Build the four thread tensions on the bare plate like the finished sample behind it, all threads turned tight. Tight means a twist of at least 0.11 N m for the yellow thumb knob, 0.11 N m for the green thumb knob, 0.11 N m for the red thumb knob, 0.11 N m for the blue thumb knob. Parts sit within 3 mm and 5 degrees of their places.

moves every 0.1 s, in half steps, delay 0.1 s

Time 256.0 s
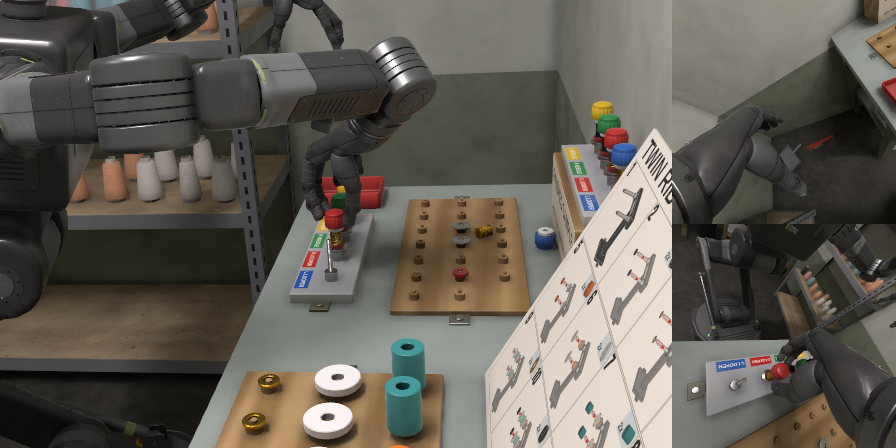C523 R496601513498600503425496566032t514524624i524570625m506571626r490541559l478540553e454545453 L484572640500600500401500488096t515512623i521394624m504394625r487393622l472396602e419560695

R499498502498374499500r500498504l501499504
R501498502499372498500l501499504e544470579
R501498502499376498500e530448575
R498496501498374499500r500500502e517434566
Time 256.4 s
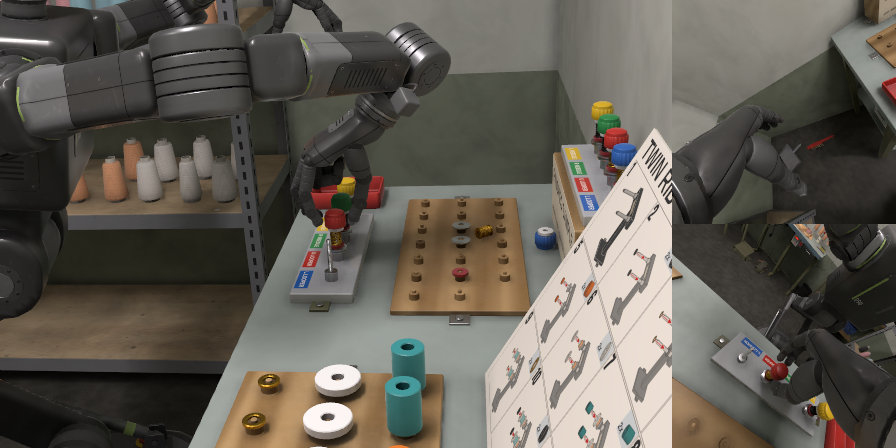C523 R496601513497600501401497488032t515524624i524570625m506571625r490539564l478539558e465543469 L484573640500600500401500488096t515512623i521394624m504394625r487393622l472396602e419559695

R496496501498376499500e506446548
R496498499498376501500
R498498499500374500500r500501501e487454514
R498498499500374500500
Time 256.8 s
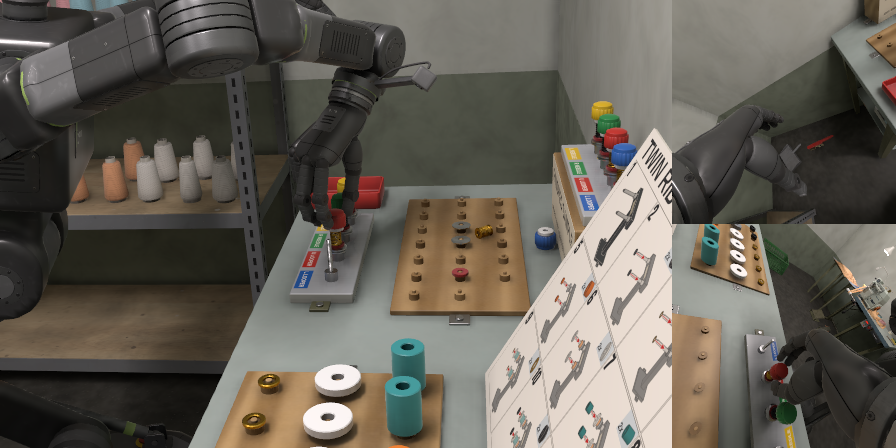C523 R496601513498600497442497419032t515523624i524570625m506571625r490539565l479539559e467532478 L484573641500600500401500488096t515512623i521394624m504394625r487393622l472396602e419560695

R496496499500374500500e472458483
R496500499498376501500
R498498499500376500500
R498498499500376500500
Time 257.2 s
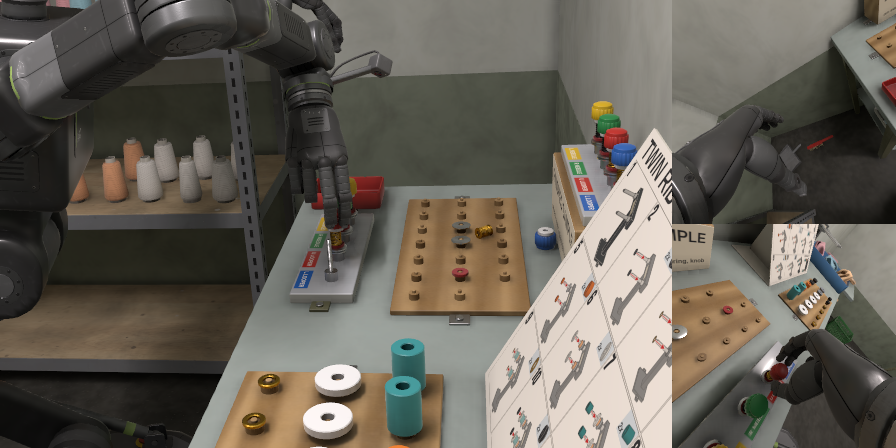C523 R496601514501600496522496402032t515523624i524570625m506571625r490540566l479539559e462525475 L484572640500600500401500488096t515512623i521394624m504394625r487393622l472396602e419560695

R495498497500376500500
R495500497500376500500e429554385
R497500497500376500500
R498498494500378500500
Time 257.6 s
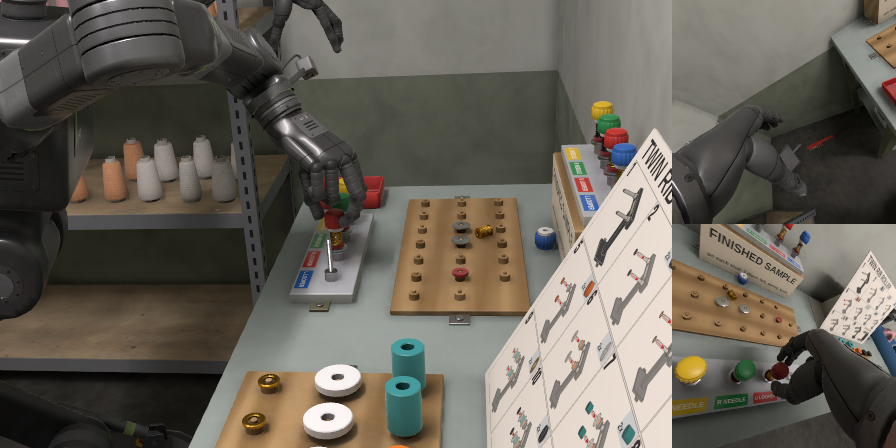C523 R495601514502600498587497450032t515523624i524570625m506571625r490540566l479539559e451529458 L484572640500600500401500488096t515512623i521394624m504394625r487393622l472396602e419560695

R499498496501386498500
R499498496502394499500
R501500498502400499500
R501498498502406499500
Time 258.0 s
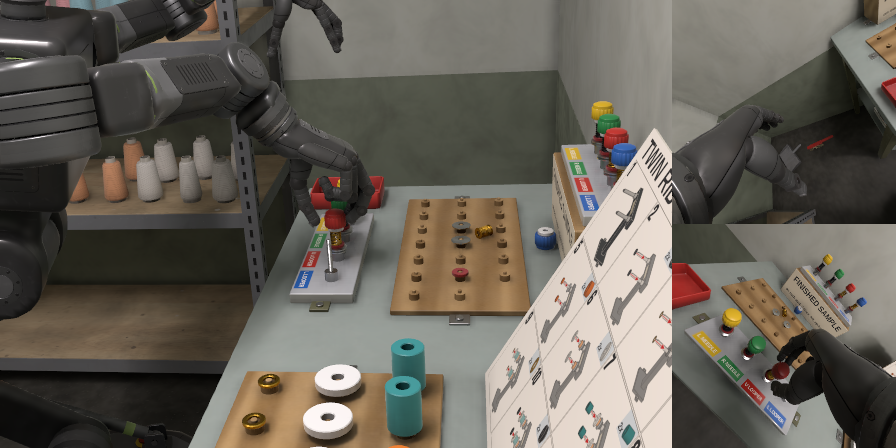C523 R495601513503600500597497523032t515523624i524570625m506571625r490540566l479539559e434542439 L484572640500600500401500488096t515512623i521394624m504394625r487393622l472396602e419560695

R501498498502428499500
R501496498502462499500
hold
hold
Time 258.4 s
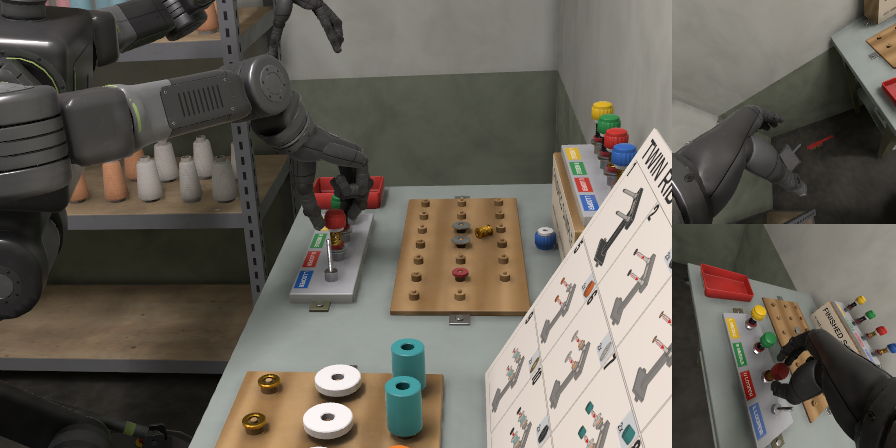C523 R495601513503600502580496559032t515523624i524570625m506571625r490540566l479539559e427547435 L484572640500600500401500488096t515512623i521394624m504394625r487393622l472396602e419560695

hold
Rt500505500i500495500m500495500
R498498499m500490500
R498498499500502500500t500505500i500495500m500496500
R498498499500506500500t500505500i500499500m500501500
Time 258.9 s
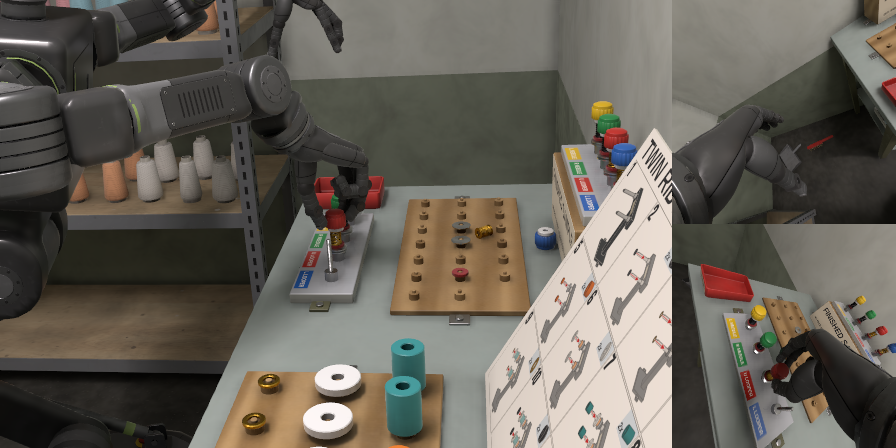C523 R495601513503600502581496559024t515527625i524567626m506566626r490540566l479539559e427547435 L484572640500600500401500488096t515512623i521394624m504394625r487393622l472396602e419560695

R496500499498526501500t500505499i499497500m500497499
R496500501498548501500t502517494i498491497m500489496r500500498l500500498
R497498503500574500500t503522492i498486496m499485495r500500497l501500497e533496513
R499498502500590500500t503523491i498486495m499485494
